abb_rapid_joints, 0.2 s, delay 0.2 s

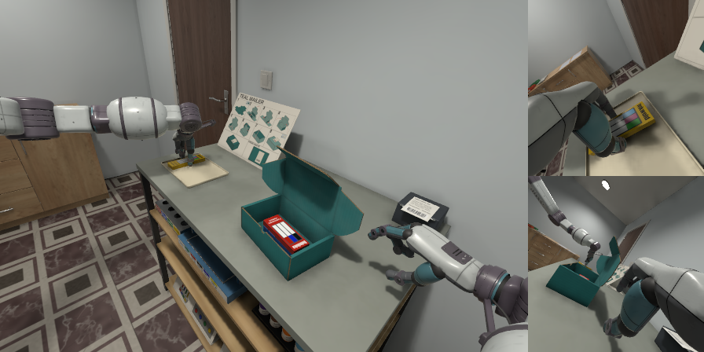R joints 72 41 -45 54 137 -75 -90, 834 -281 101, 14 65 -75, 16 73 67, 45, tips 21 13 153, 21 103 155, 9 54 93. L joints 76 51 -58 74 34 -98 107, 780 579 24, 1 0 -100, 1 -100 0, 26, tips 22 -26 153, 22 -90 154, 9 -54 85. Torso joints 500. Base. Camera 346 -378 509, 61 63 -48, 74 -67 5
T_ROB_R: MoveAbsJ [72.3,40.8,-45.4,53.9,137.0,-74.7,-90.3], vmax, fine, tool0;
T_ROB_R: g_MoveTo 45.2;
T_ROB_R: Set_thumb [21.3,13.0,153.5];
T_ROB_R: Set_index [21.4,102.9,154.8];
T_ROB_R: Set_middle [8.6,54.4,93.0];
T_ROB_L: MoveAbsJ [75.6,51.2,-58.4,74.4,33.6,-98.4,106.6], vmax, fine, tool0;
T_ROB_L: g_MoveTo 26.2;
T_ROB_L: Set_thumb [21.6,-25.6,153.4];
T_ROB_L: Set_index [21.9,-90.4,154.5];
T_ROB_L: Set_middle [8.8,-53.9,85.0];
Set_torso [499.8];
Set_base [0.0,0.0,0.0];

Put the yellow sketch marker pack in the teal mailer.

T_ROB_R: MoveAbsJ [72.2,40.9,-45.3,54.1,137.0,-74.6,-90.3], vmax, fine, tool0;
T_ROB_R: Set_thumb [21.2,13.1,153.5];
T_ROB_R: Set_index [21.4,103.6,154.8];
T_ROB_R: Set_middle [8.6,54.4,93.1];
T_ROB_L: MoveAbsJ [77.0,53.2,-57.2,79.4,34.3,-101.0,103.5], vmax, fine, tool0;
T_ROB_L: g_MoveTo 11.2;
T_ROB_L: Set_thumb [22.6,-35.3,151.9];
T_ROB_L: Set_index [22.9,-81.4,152.9];
T_ROB_L: Set_middle [8.8,-54.0,80.3];
